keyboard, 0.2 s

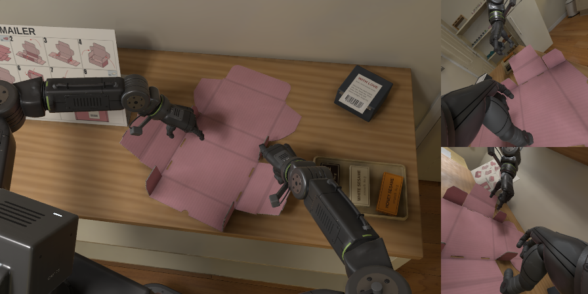R 61 991 448, -9 98 17, -46 -19 87, 29, tips 14 11 90, 13 68 91, 5 37 63, -8 33 55, -18 32 50. L -156 1012 552, 3 100 0, -99 3 14, 48, tips 13 2 104, 13 -81 104, 5 -36 62, -8 -33 56, -17 -33 50. Base. Camera 1140, -6 89 45, 100 6 0

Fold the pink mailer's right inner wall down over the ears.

R> a1 L> a31 r8 w12 q2 l1 x1
